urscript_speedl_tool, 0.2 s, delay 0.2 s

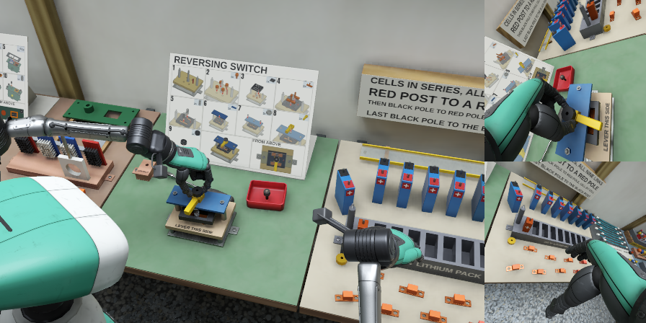R 218 858 586, 0 100 0, 68 0 73, 96, tips 15 -12 123, 21 106 124, 4 106 125, -13 107 122, -28 104 102. L -158 948 896, 0 100 -2, -94 -1 -33, 12, tips 16 -28 124, 15 -64 125, 7 -45 63, -10 -42 56, -22 -42 51. Base. Camera 1926, -4 69 72, 100 5 0

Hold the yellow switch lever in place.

speedl(in_tool([0.000, 0.000, 0.000, 0.00, 0.00, 0.00]), a=5) # right
rq_move(0) # right
set_thumb([0.000, 0.000, 0.000]) # right
set_index([0.000, 0.000, 0.000]) # right
set_middle([0.000, 0.000, 0.000]) # right
set_ring([0.000, 0.000, 0.000]) # right
set_little([0.000, 0.000, 0.000]) # right
speedl(in_tool([0.000, -0.001, 0.004, -0.01, -0.06, 1.84]), a=5) # left
rq_move(255) # left
set_thumb([0.000, 0.000, 0.000]) # left
set_index([0.000, 0.000, 0.000]) # left
set_middle([0.000, 0.000, 0.000]) # left
set_ring([0.000, 0.000, 0.000]) # left
set_little([0.000, 0.000, 0.000]) # left
set_base([0.000, 0.000, 0.00])
